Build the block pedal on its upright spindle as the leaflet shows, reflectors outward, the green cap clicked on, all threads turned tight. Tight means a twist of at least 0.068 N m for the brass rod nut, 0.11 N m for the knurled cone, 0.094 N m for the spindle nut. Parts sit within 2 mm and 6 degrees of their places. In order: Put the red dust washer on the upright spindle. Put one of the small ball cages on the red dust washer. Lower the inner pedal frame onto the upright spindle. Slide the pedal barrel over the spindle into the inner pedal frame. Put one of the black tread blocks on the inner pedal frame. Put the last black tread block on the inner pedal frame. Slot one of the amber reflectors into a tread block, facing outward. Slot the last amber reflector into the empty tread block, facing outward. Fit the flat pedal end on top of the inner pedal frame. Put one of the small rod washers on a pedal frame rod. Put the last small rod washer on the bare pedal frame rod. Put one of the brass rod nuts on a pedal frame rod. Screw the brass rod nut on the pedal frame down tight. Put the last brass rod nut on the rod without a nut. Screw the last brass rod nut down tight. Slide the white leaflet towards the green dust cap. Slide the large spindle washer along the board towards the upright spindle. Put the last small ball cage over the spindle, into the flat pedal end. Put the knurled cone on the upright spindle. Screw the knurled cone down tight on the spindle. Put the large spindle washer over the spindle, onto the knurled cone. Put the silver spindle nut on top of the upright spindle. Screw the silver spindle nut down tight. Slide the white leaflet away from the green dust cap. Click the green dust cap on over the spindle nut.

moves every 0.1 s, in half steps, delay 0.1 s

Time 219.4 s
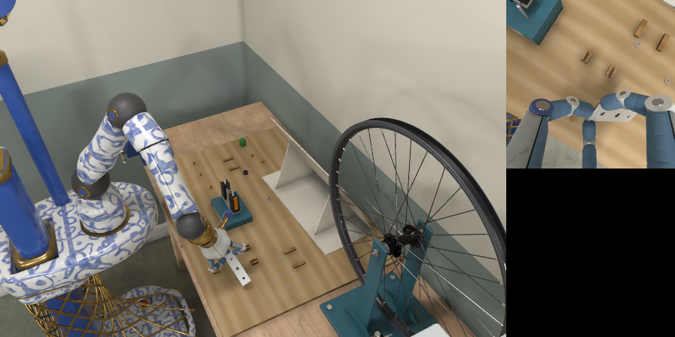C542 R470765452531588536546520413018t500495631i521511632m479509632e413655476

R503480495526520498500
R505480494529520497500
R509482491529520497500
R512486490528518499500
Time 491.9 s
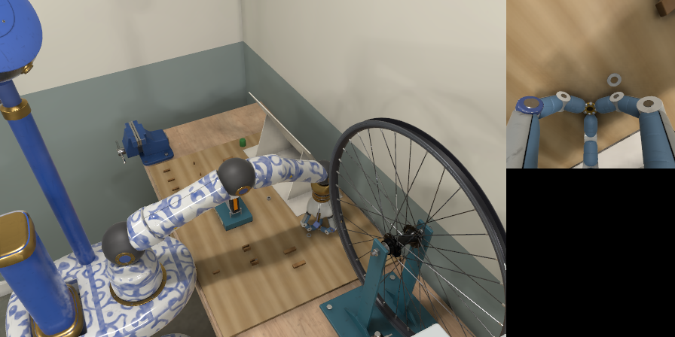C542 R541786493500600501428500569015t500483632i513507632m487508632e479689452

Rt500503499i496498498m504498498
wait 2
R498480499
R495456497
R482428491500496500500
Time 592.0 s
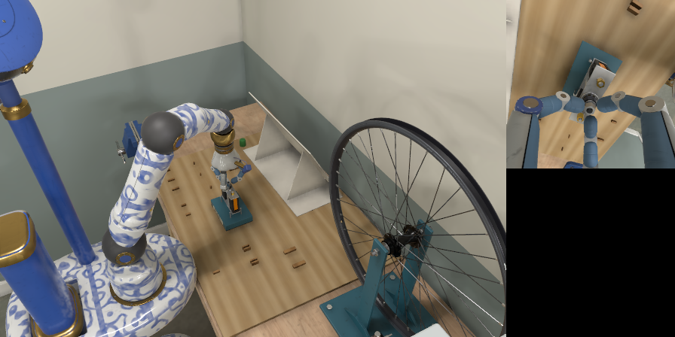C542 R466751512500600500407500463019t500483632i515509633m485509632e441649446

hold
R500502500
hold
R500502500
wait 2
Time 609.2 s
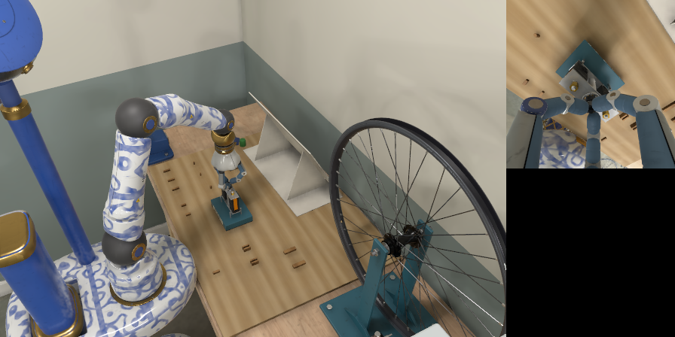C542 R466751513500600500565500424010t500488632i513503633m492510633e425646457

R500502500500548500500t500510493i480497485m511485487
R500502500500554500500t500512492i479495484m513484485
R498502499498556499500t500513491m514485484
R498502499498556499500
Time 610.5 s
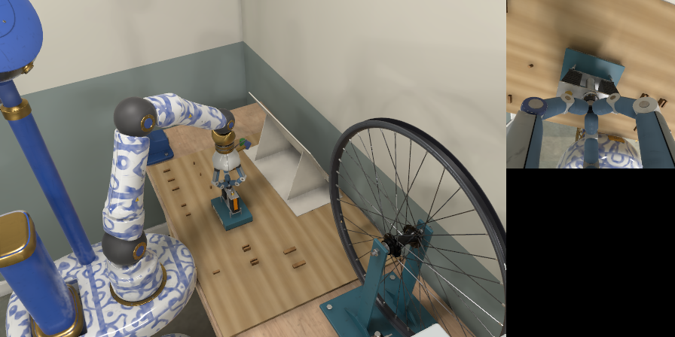C542 R466751513500600500522500402008t500488632i510505632m490507633e424646458

hold
hold
R500500500500506500500m514485484
R500500500500510500500
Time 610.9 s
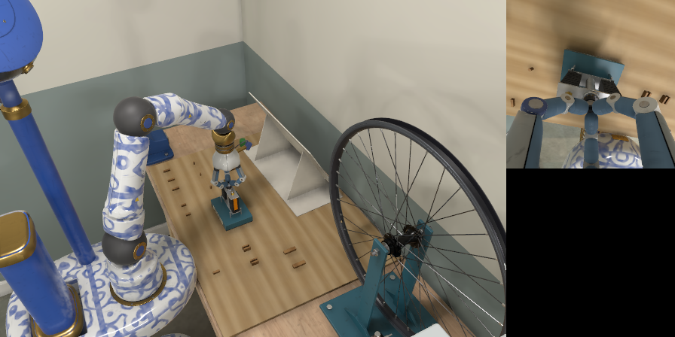C542 R466751512500600500518500402008t500488632i510505632m490507632e423646458

hold
hold
hold
R500500500500502500500t500507495i490497493m508492493
Rt500499500i499500500m501500500
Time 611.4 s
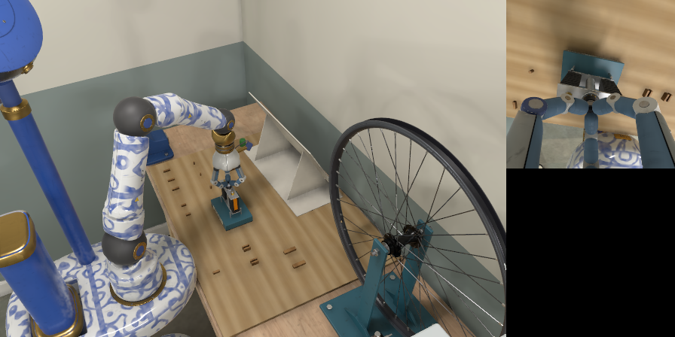C542 R466751512499600500514500401008t500488632i510505632m490507632e423646458

Ri501500500m499500500
Rt500498500i502501500m498501500
Rt500497500m497501500
Rt500497500i503502500m497502500
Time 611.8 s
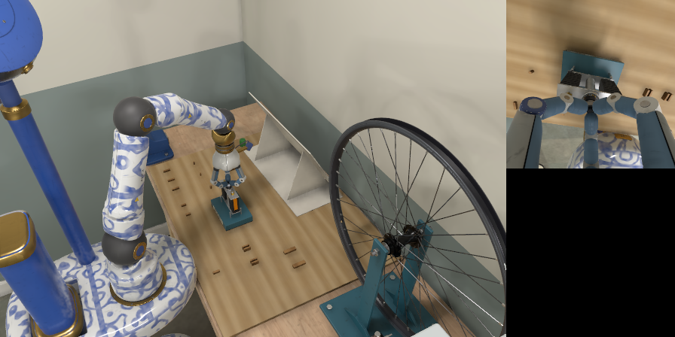C542 R466751513499600500513500401011t500486632i512506632m489507632e423646458

Rt500492500i507505500m492504500
Rt500487502i512507501m488506500
Rt500484501i515509502m485508501
Rt500488501
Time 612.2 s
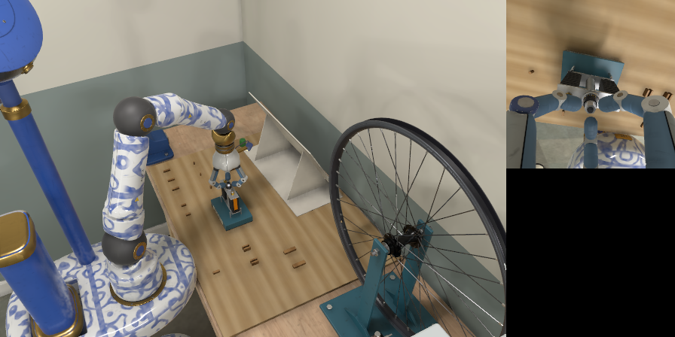C542 R466751513499600500513500401030t500476633i520511632m480512632e423646458

hold
hold
hold
hold
R500494500
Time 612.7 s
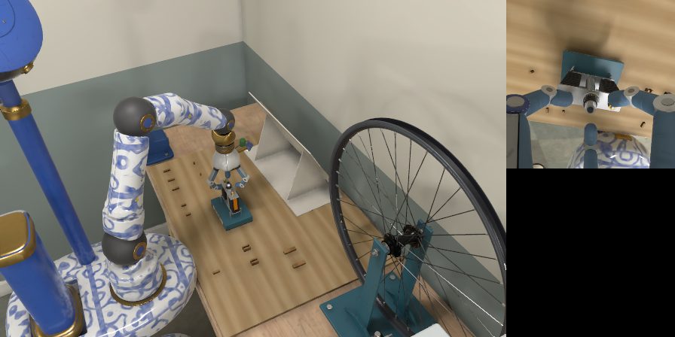C542 R466751513499600500513500401050t500467633i528516634m472516633e423646458

R498484499
R498474499
R500470500
R502472501501500498500
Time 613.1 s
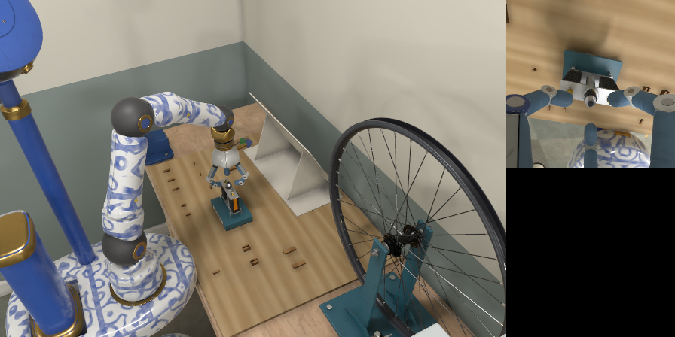C542 R466747512500600500513500401050t500467633i529516634m472517633e423646457

R500480500
R500488500
hold
hold
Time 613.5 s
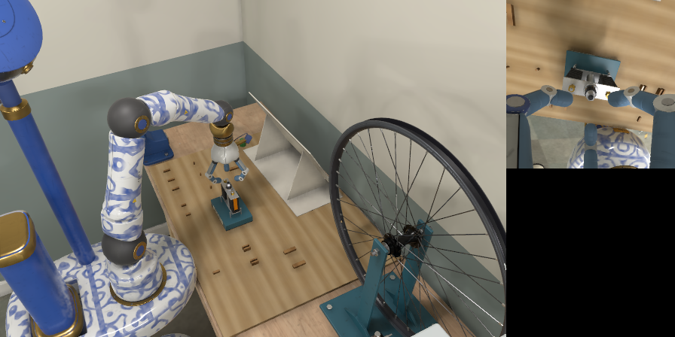C542 R466743513500600500513500401050t500467633i529516634m472517633e421645455

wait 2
B500503500
B500508500
B500514500
B500520500
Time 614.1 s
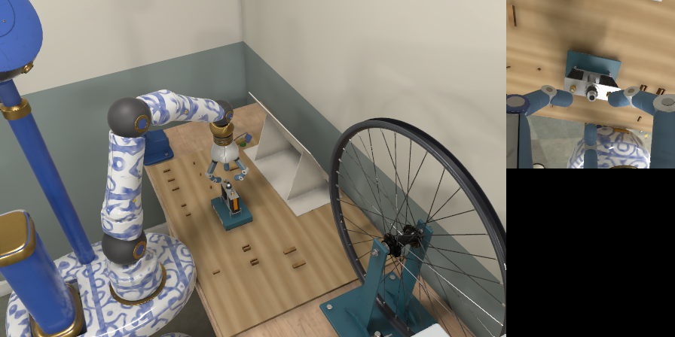C542 R466743514500600500513500401050t500467633i529516634m472517633e421645456

B499525500
B499530500
B499535501
B500540501
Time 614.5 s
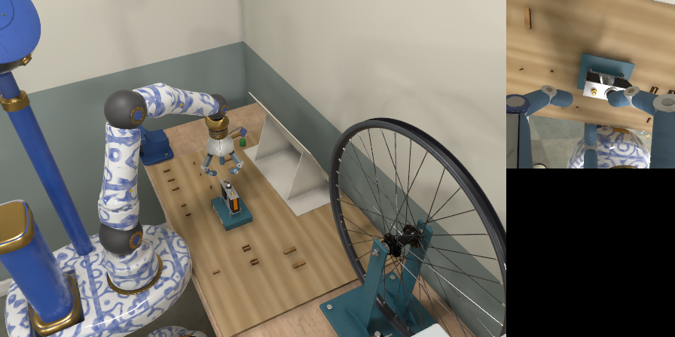C542 R460743524500600500513500401050t500467633i529516634m472517633e414645469

B500544500
B499546500
B499548500
B499550500
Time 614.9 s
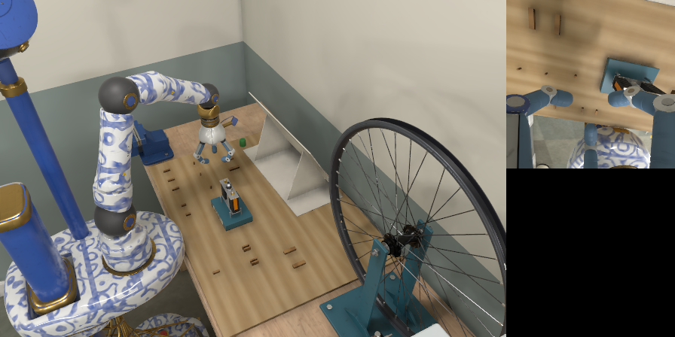C542 R452744541500600500513500401050t500467633i529516634m472517633e406645486

R500500500 B499552500
B499552501
B500551501
B500550500
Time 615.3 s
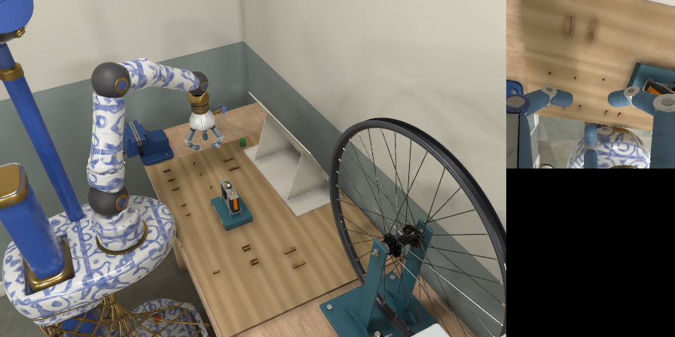C542 R443744558500600500513500401050t500467633i529516634m472517633e398645500

B499548500
B499546500
B499542501
B499538501
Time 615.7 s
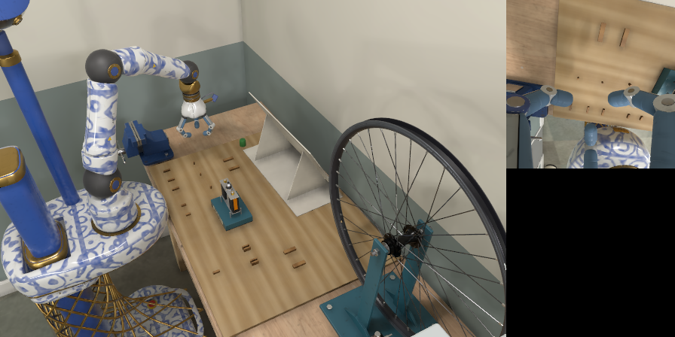C542 R433744578500600500513500401050t500467633i529516634m472517633e387645522

B500534500
B500530500
B500524500
B499518500
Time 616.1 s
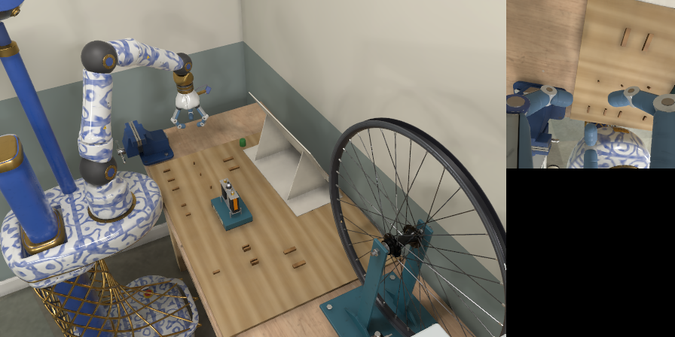C542 R427744591500600500513500401050t500467633i529516634m472517633e382645534

B500513500
hold
hold
hold
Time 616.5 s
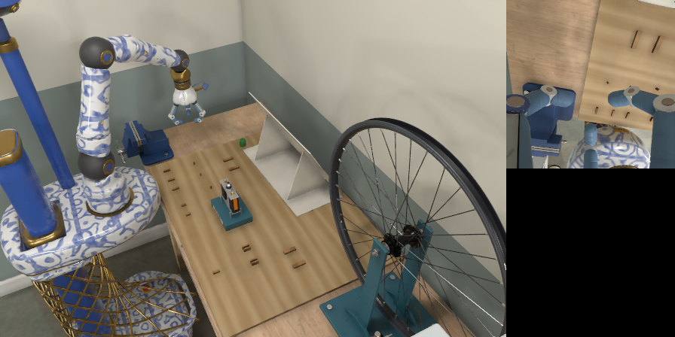C542 R424744595500600500513500401050t500467633i529516634m472517633e380645537

hold
hold
hold
R503498499500498500500
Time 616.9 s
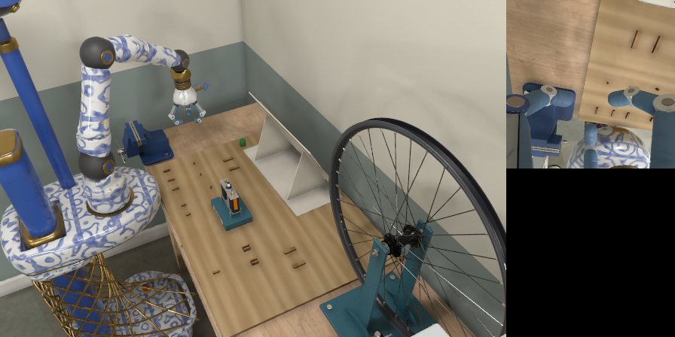C542 R425744595500600500513500401050t500467633i529516634m472517633e380645537

R517490507497490496500
R534480513493480492500
R557470521489466487500
R575460526484456483500
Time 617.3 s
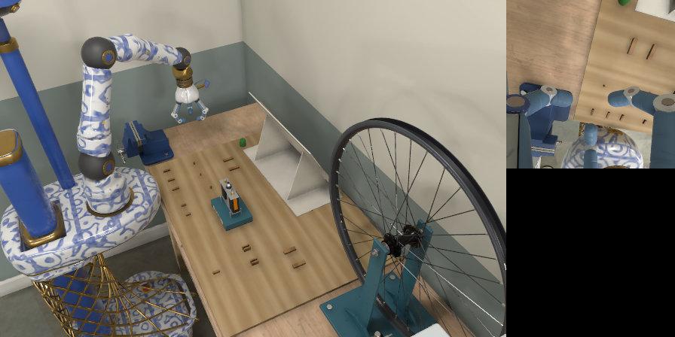C542 R428742596503600498521497402050t500467633i529516634m472517633e381646538

R586454529481450481500
R587452532478448482500
R589452533475448483500
R590452531473450483500
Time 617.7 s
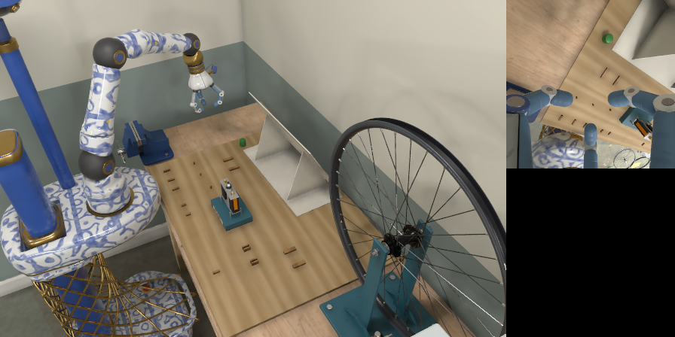C542 R445732602517598488551481416050t500467634i529516634m472517633e387650546

R590454531473450483500
R590454531470450484500
R590452531466450487500
R592456532464452488500
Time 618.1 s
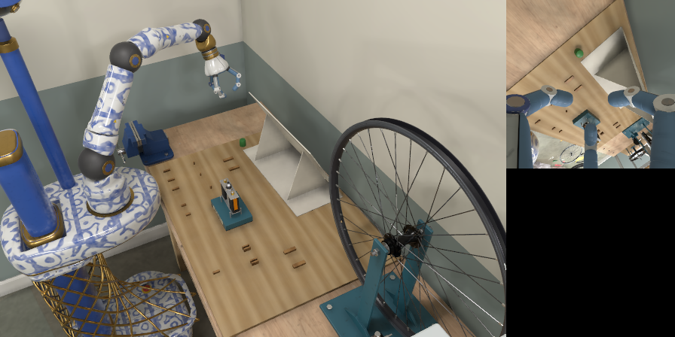C542 R465722608533592478574460445050t500467634i529516634m472517633e394659557

R592480528463454489500
R589512520460456490500
R573552507459456492500
R551584497459458492500
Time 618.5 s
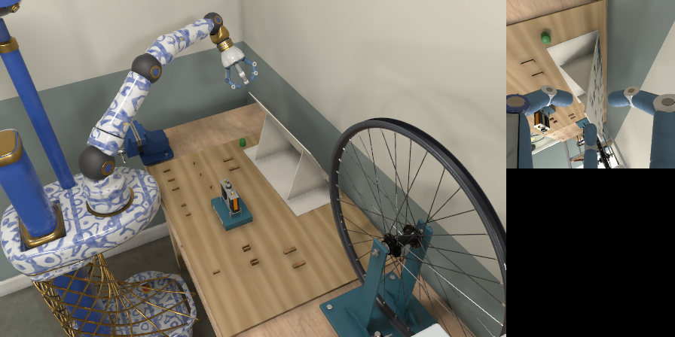C542 R484718613548582468583446485050t500467634i529516634m472517633e405677569

R537596490456458493500
R533598488455460495500
R531590489459466497500
R525576491467474498500
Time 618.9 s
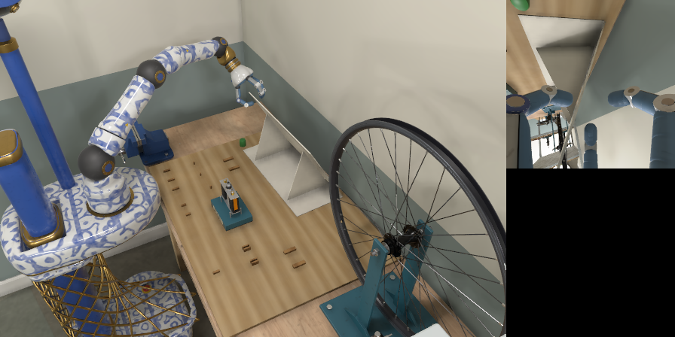C542 R495738611562567460578446531050t500467634i529516634m472517633e405685574

R519556494479484500500
R514540496
R506520497498498499500
R501506498
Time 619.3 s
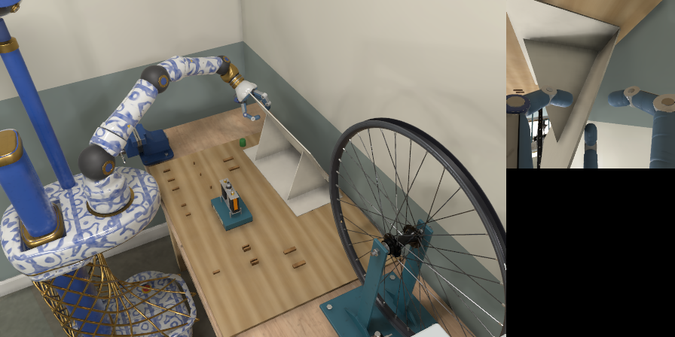C542 R499749610566562458574450545050t500467634i529516634m472517633e406689576

hold
hold
R512508495
R523514490
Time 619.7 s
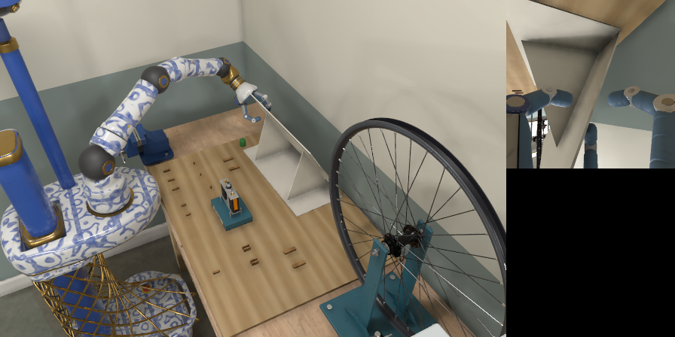C542 R498749610567561458574450545050t500467634i529516634m472517633e406689576

R532520487
R532520490
R528518490
R523516491
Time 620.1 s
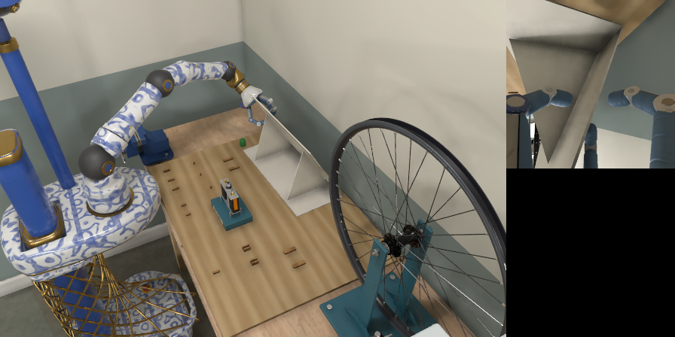C542 R504753607567561458574450545050t500467634i529516634m472517633e410694575

R514508494
R505502498
hold
hold
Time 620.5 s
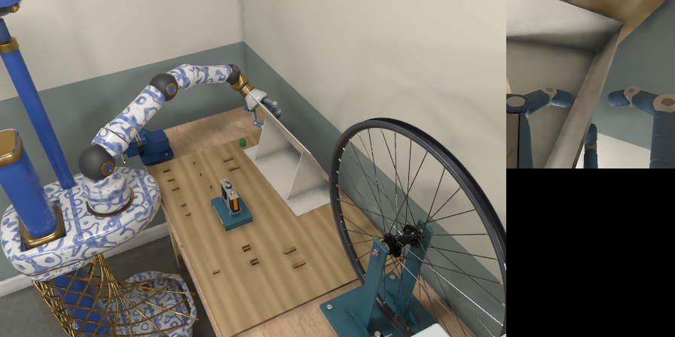C542 R508755606567561458574450545050t500467634i529516634m472517633e412696575

hold
hold
Rt500506499i495498499m505497499
hold
Ri496498499
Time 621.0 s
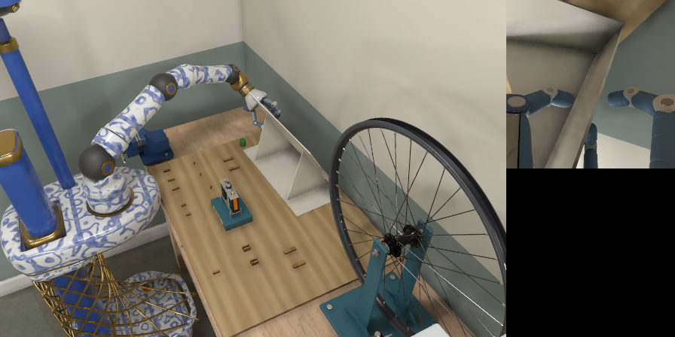C542 R507755606567561458574450545045t500470633i527516633m473515633e412696575

Rt500501500i495497500m505497500
Rt500503500
Rt500507500i496497500m504497500
Rt500505500i495497500m505497500
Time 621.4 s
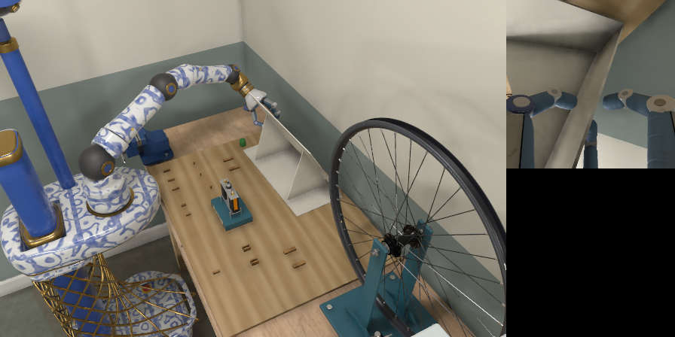C542 R507755606567561458574450545035t500474633i521513633m479512633e412696575

Rt500504500i495497500m505497500
Rt500503500i495497500m505498500
Rt500503500i495497500m505497500
Rt500503500i495497500m505497500
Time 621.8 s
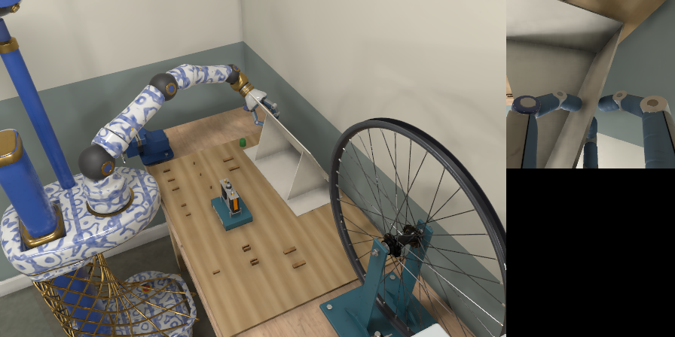C542 R507755606567561458574450545021t500480633i515509633m485509633e412696575

Rt500504500i495497500m505497500
Rt500504500i495497500m505497500
Rt500505500i495497500m505497500
Rt500499500i495497500m505497500
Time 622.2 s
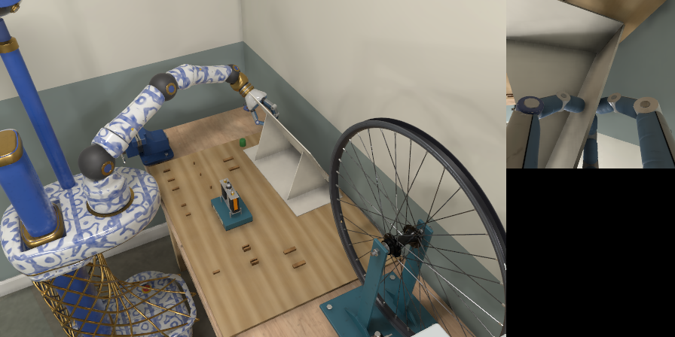C542 R507755606567561458574450545010t500484633i510506633m490505633e412696575

Ri495497499m505497499
Rt500500499i497498499m503498499
Rt500506497i496498496m504498496
Rt500510495i491495492m509496492
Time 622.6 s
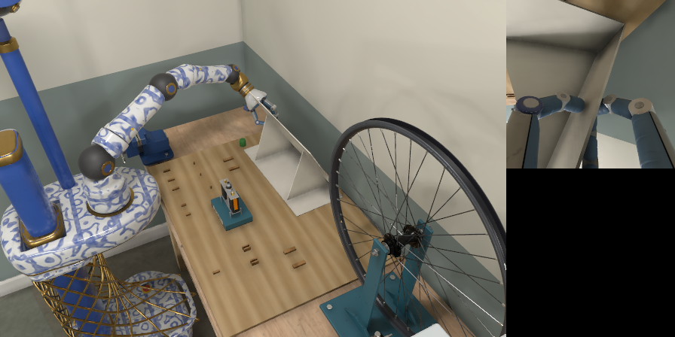C542 R507755606567561458574450545004t500485632i507503633m493503633e412696575

Rt500501500i498500499m502500499
Rt500503498i493497496m507497496
Rt500507495i488494491m512494491
Rt500511493i484492486m515492487
Rt500510493
Rt500511493i484492487m516492487
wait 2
R503490495
R507482488
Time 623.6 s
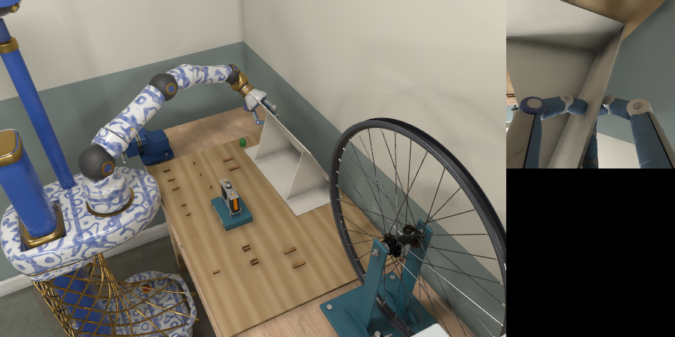C542 R507755606567561458574450545000t500487632i505502632m495502632e412696575

R513482475500502500500
R516488465
R520492461
R520496458
